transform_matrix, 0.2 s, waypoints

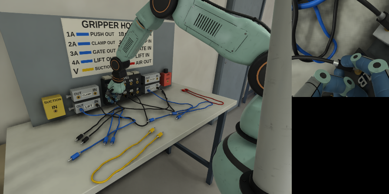R 652 110 55, 36 1 -93, 93 4 36, 19, tips 0 28 99, 12 3 143, -11 4 143. Base. Camera -104 485 413, 72 -58 -37, -63 -78 -1
matrix: -0.039 0.930 0.365 0.652 0.999 0.037 0.013 0.110 -0.002 0.365 -0.931 0.055; gripper: 0.019; thumb: 0.000 0.028 0.099; index: 0.012 0.003 0.143; middle: -0.011 0.004 0.143
base: 0.000 0.000 0.000

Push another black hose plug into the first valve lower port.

matrix: -0.038 0.930 0.364 0.654 0.999 0.036 0.013 0.109 -0.001 0.365 -0.931 0.053; gripper: 0.004; thumb: 0.000 0.028 0.100; index: -0.002 0.001 0.135; middle: 0.002 0.002 0.136
